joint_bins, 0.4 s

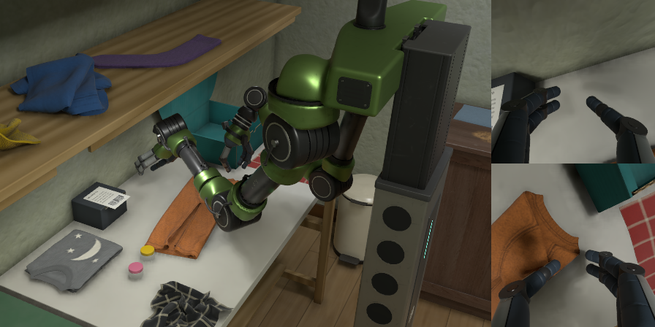R joints 15 5 121 40 -109 117, 485 -264 73, 6 -5 -100, -42 -91 2, 37, tips 0 -28 145, 12 26 147, -12 26 147. L joints -28 30 80 18 -75 86, 705 -86 87, 66 9 -75, -23 -92 -31, 38, tips 0 28 146, 12 -27 147, -12 -27 147. Torso joints 537. Base. Camera -301 1229 1040, 39 -78 -49, -89 -46 3

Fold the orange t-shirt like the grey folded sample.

130 126 126 135 128 115 74 128 128 128 128 128 128 128 128 128 121 144 100 138 135 184 75 128 127 128 128 128 128 128 128 128 128 128 128 128
